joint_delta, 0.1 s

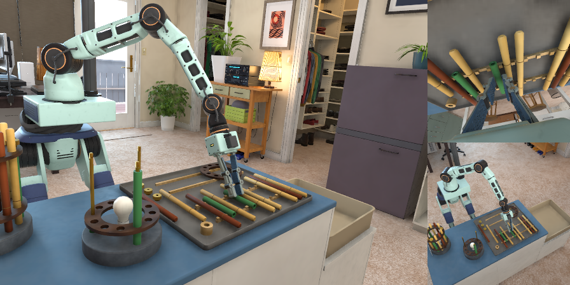R joints -46 61 -18 85 -8 13 47, 624 316 746, 47 1 -88, -2 100 0, 21. Torso joints 328. Base. Camera 1232 -363 1131, -71 66 -25, 67 74 7

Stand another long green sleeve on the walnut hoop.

R500511499496501493502500 B500500500
